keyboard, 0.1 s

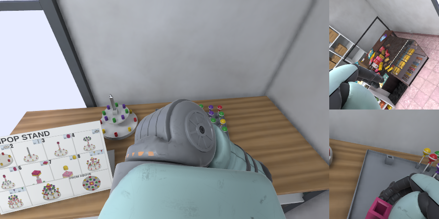R -37 658 457, -39 90 21, 47 0 88, 21, tips 13 22 104, 20 56 105, 6 56 105. L -447 112 -336, 0 100 0, 100 0 -9, 81, tips 13 10 103, 18 -89 104, 3 -90 105. Base. Head -85 44. Camera 718, 0 69 72, 100 0 0

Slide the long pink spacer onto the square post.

R> a11 r14 w9 q2 x15
